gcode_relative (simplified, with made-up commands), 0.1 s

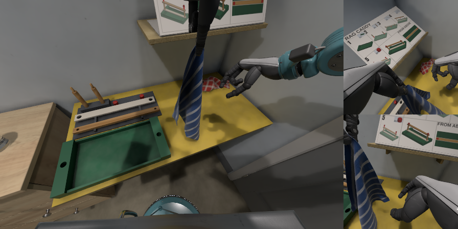R 474 -193 233, -7 53 -85, 99 14 0, 20, tips 15 22 124, 16 72 125, 6 43 74. L 455 -72 373, 10 -14 -98, -99 3 -11, 0, tips 15 -40 125, 17 -51 126, 6 -45 63. Base. Head -2 52. Camera 183 -3 479, 62 -2 -79, -4 -100 0

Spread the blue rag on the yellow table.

T1 G91 G1 X3.2 Y-8.6 Z-7.1
